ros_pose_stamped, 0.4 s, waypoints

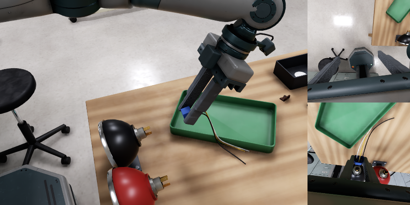R 652 -426 111, -50 10 -86, -20 -98 0, 29. L 522 -18 398, 0 0 -100, 0 -100 0, 128. Camera 427 -816 563, 26 69 -68, 91 -42 -8
right_pose: {position: {x: 0.6516, y: -0.4264, z: 0.1107}, orientation: {x: -0.960, y: 0.095, z: 0.263, w: 0.028}}
right_gripper: {position: 0.0292}
left_pose: {position: {x: 0.5224, y: -0.0178, z: 0.3977}, orientation: {x: -1.000, y: 0.000, z: 0.001, w: 0.001}}
left_gripper: {position: 0.1280}

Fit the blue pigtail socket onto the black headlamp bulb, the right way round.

right_pose: {position: {x: 0.6204, y: -0.4218, z: 0.1036}, orientation: {x: -0.960, y: 0.077, z: 0.270, w: 0.023}}
right_gripper: {position: 0.0193}
left_pose: {position: {x: 0.5225, y: -0.0181, z: 0.3977}, orientation: {x: -1.000, y: 0.000, z: 0.001, w: 0.000}}
